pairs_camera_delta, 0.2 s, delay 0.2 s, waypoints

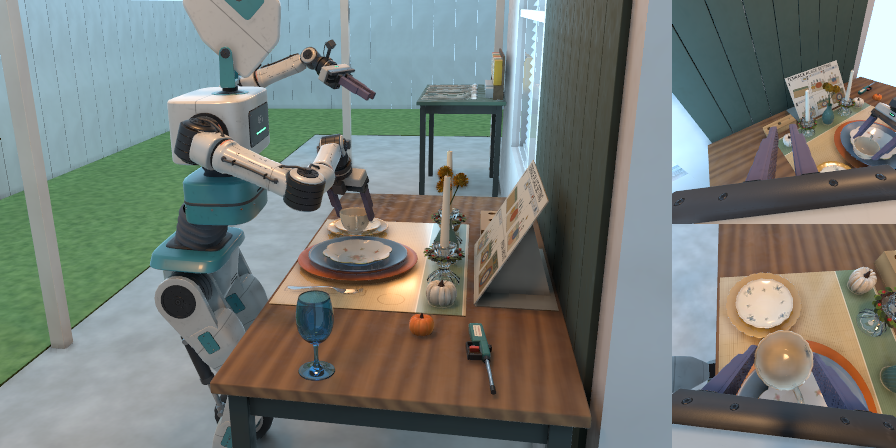R 56 -29 1940, 25 68 69, 89 12 -43, 89. L 106 -417 2160, 73 56 -39, -60 26 -75, 20. Base. Camera 679, -3 -95 -31

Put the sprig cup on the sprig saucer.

R: position x=+10 y=-26 z=+98 rotation rx=+0.1 ry=+7.0 rz=+2.2 grip=-5 | L: position x=+0 y=+0 z=+1 rotation rx=+0.0 ry=+0.1 rz=+0.0 | base forward=+0 left=+0 turn_left=+0.0
